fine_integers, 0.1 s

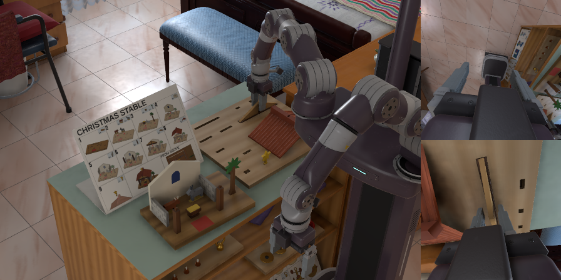R -152 -617 53, 0 1 -100, -3 -100 -1, 32. L 509 144 294, 0 0 -100, 0 -100 0, 94. Base. Camera 1380 829 1523, -52 -59 -62, -75 66 0
-15153,-61749,5293,-31360,501,11,3175,50878,14378,29378,-31410,6,7,9400,0,0,0

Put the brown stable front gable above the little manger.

-15146,-61788,5309,-31373,507,23,3175,50884,14375,29372,-31419,4,5,9400,0,2,-1
